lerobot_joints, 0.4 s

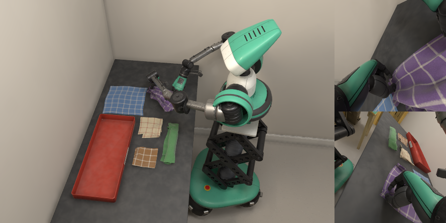R joints 66 65 -82 118 88 -46 -39, 399 -130 864, 10 -2 -99, 13 99 -1, 2, tips 15 36 123, 16 61 124, 7 43 71, -10 40 63, -21 39 57. L joints 77 -6 -83 39 91 -45 -59, 602 -153 865, 31 1 -95, -1 100 1, 7, tips 16 -31 123, 15 -64 124, 7 -43 72, -10 -40 65, -21 -39 58. Torso joints 278. Base. Camera 14 1218 2229, 22 -64 -74, -94 -33 0
{"right_j1.pos": 66.4, "right_j2.pos": 65.1, "right_j3.pos": -82.2, "right_j4.pos": 117.7, "right_j5.pos": 88.3, "right_j6.pos": -45.8, "right_j7.pos": -39.4, "right_grip.pos": 2, "right_thumb_x.pos": 15.5, "right_thumb_y.pos": 35.6, "right_thumb_z.pos": 122.8, "right_index_x.pos": 16.0, "right_index_y.pos": 61.1, "right_index_z.pos": 124.0, "right_middle_x.pos": 6.5, "right_middle_y.pos": 43.4, "right_middle_z.pos": 70.9, "right_ring_x.pos": -9.8, "right_ring_y.pos": 40.0, "right_ring_z.pos": 63.3, "right_little_x.pos": -21.0, "right_little_y.pos": 39.3, "right_little_z.pos": 56.7, "left_j1.pos": 77.1, "left_j2.pos": -6.3, "left_j3.pos": -83.1, "left_j4.pos": 39.0, "left_j5.pos": 90.9, "left_j6.pos": -45.3, "left_j7.pos": -59.3, "left_grip.pos": 8, "left_thumb_x.pos": 15.5, "left_thumb_y.pos": -31.1, "left_thumb_z.pos": 123.3, "left_index_x.pos": 15.4, "left_index_y.pos": -63.7, "left_index_z.pos": 124.5, "left_middle_x.pos": 6.6, "left_middle_y.pos": -43.2, "left_middle_z.pos": 72.5, "left_ring_x.pos": -9.7, "left_ring_y.pos": -40.1, "left_ring_z.pos": 64.9, "left_little_x.pos": -21.4, "left_little_y.pos": -39.0, "left_little_z.pos": 58.1, "t1.pos": 277.7, "forward.pos": 0.0, "left.pos": 0.0, "turn_left.pos": 0.0}

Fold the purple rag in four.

{"right_j1.pos": 66.2, "right_j2.pos": 64.9, "right_j3.pos": -82.4, "right_j4.pos": 117.4, "right_j5.pos": 88.2, "right_j6.pos": -45.9, "right_j7.pos": -39.6, "right_grip.pos": 0, "right_thumb_x.pos": 16.7, "right_thumb_y.pos": 44.9, "right_thumb_z.pos": 120.0, "right_index_x.pos": 17.8, "right_index_y.pos": 51.0, "right_index_z.pos": 121.7, "right_middle_x.pos": 6.6, "right_middle_y.pos": 43.5, "right_middle_z.pos": 66.0, "right_ring_x.pos": -9.7, "right_ring_y.pos": 40.0, "right_ring_z.pos": 58.5, "right_little_x.pos": -20.9, "right_little_y.pos": 39.6, "right_little_z.pos": 54.2, "left_j1.pos": 77.0, "left_j2.pos": -6.8, "left_j3.pos": -83.1, "left_j4.pos": 38.1, "left_j5.pos": 91.0, "left_j6.pos": -45.5, "left_j7.pos": -59.7, "left_grip.pos": 0, "left_thumb_x.pos": 17.0, "left_thumb_y.pos": -50.3, "left_thumb_z.pos": 117.1, "left_index_x.pos": 18.7, "left_index_y.pos": -43.9, "left_index_z.pos": 118.1, "left_middle_x.pos": 6.6, "left_middle_y.pos": -43.2, "left_middle_z.pos": 68.2, "left_ring_x.pos": -9.6, "left_ring_y.pos": -40.1, "left_ring_z.pos": 60.7, "left_little_x.pos": -20.4, "left_little_y.pos": -40.0, "left_little_z.pos": 55.1, "t1.pos": 277.5, "forward.pos": 0.0, "left.pos": 0.0, "turn_left.pos": 0.0}
